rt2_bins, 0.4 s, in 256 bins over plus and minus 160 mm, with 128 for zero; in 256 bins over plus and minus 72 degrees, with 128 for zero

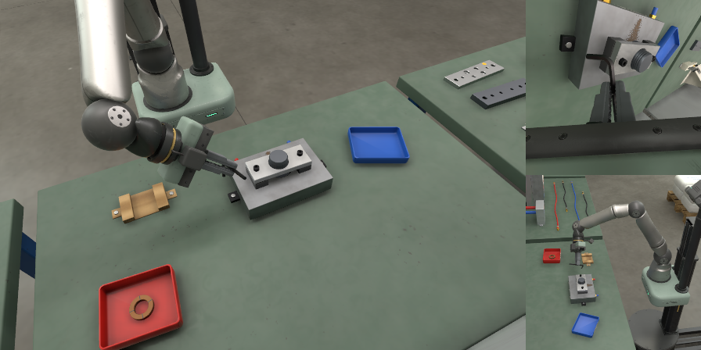R 588 52 979, 9 72 -69, -39 66 64, 5. Camera 990 -27 1443, -59 22 -77, 39 92 -4

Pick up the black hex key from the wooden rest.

0 149 166 134 149 162 117 255
